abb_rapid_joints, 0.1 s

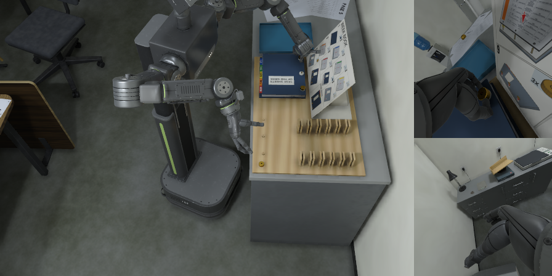R joints -4 127 15 128 -104 66 0, 496 -344 516, 83 20 -53, -4 -91 -41, 81, tips 13 -10 103, 18 89 104, 3 90 105, -11 90 102, -24 88 86. L joints 67 60 -114 73 62 -72 143, 406 531 45, -1 -2 -100, 39 -92 1, 11, tips 14 -23 90, 14 -56 92, 5 -37 62, -8 -33 56, -18 -33 50. Torso joints 889. Base. Camera 765 -1049 1624, -31 48 -82, 89 44 -8
T_ROB_R: MoveAbsJ [-3.6,127.0,15.4,128.1,-104.4,66.5,-0.4], vmax, fine, tool0;
T_ROB_R: g_MoveTo 80.6;
T_ROB_R: Set_thumb [12.5,-10.4,103.3];
T_ROB_R: Set_index [17.8,89.0,104.3];
T_ROB_R: Set_middle [3.3,89.6,105.3];
T_ROB_R: Set_ring [-10.6,89.9,102.2];
T_ROB_R: Set_little [-23.6,87.9,85.7];
T_ROB_L: MoveAbsJ [67.0,60.5,-113.8,73.1,62.3,-71.8,143.0], vmax, fine, tool0;
T_ROB_L: g_MoveTo 11.2;
T_ROB_L: Set_thumb [14.0,-22.6,90.4];
T_ROB_L: Set_index [14.3,-56.0,92.0];
T_ROB_L: Set_middle [5.4,-36.8,62.4];
T_ROB_L: Set_ring [-8.0,-33.3,55.5];
T_ROB_L: Set_little [-18.3,-32.8,50.0];
Set_torso [889.2];
Set_base [0.0,0.0,0.0];

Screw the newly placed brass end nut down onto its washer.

T_ROB_R: MoveAbsJ [-3.6,127.0,15.4,128.1,-104.4,66.5,-0.3], vmax, fine, tool0;
T_ROB_L: MoveAbsJ [68.6,63.2,-117.1,78.5,54.7,-66.9,138.3], vmax, fine, tool0;
T_ROB_L: g_MoveTo 0.0;
T_ROB_L: Set_thumb [15.0,-28.5,87.4];
T_ROB_L: Set_index [15.8,-48.5,88.0];
T_ROB_L: Set_middle [5.4,-36.8,59.8];
T_ROB_L: Set_ring [-8.0,-33.8,53.0];
T_ROB_L: Set_little [-17.3,-32.8,48.5];
